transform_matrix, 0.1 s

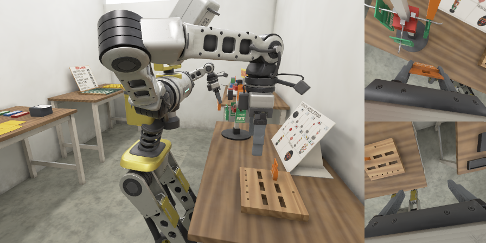R 348 -320 1070, 0 0 -100, 0 -100 0, 110. L 215 492 986, 32 6 -94, 20 -98 0, 59. Base. Camera 286 -832 1277, -22 93 -31, 97 22 -1
right matrix: 1.000 -0.001 0.001 0.348 -0.001 -1.000 0.000 -0.320 0.001 0.000 -1.000 1.070; gripper: 0.110
left matrix: 0.924 0.201 0.324 0.215 0.191 -0.980 0.063 0.492 0.331 0.003 -0.944 0.986; gripper: 0.059
base: 0.000 0.000 0.000

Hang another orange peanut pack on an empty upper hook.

right matrix: 1.000 -0.001 0.000 0.348 -0.001 -1.000 -0.001 -0.320 0.000 0.001 -1.000 1.070
left matrix: 0.916 0.226 0.331 0.197 0.213 -0.974 0.076 0.534 0.340 0.001 -0.941 1.009; gripper: 0.058
